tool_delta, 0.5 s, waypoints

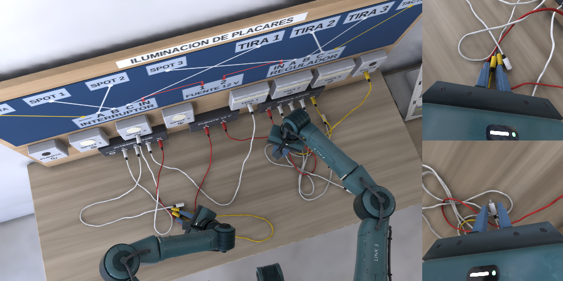R 234 1233 309, -7 98 -18, -95 -1 32, 22. L -90 1252 95, -63 70 32, 45 -1 89, 15. Base. Camera 1269, 0 96 27, 100 0 0

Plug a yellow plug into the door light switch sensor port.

R499500505 L508500510500500500500 B500500500
